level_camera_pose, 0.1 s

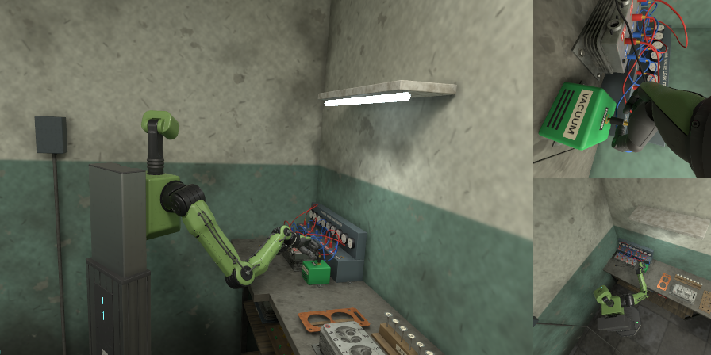R 264 603 1490, 80 55 -24, 28 0 96, 14, tips 17 26 107, 17 68 108, 6 43 74, -10 40 66. Base. Camera 1513, 1 16 99, 100 -5 0
R566651623580555476528500596014t500500500i500500500m500500500r500500500 B500500500

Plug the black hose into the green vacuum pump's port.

Rm500501499
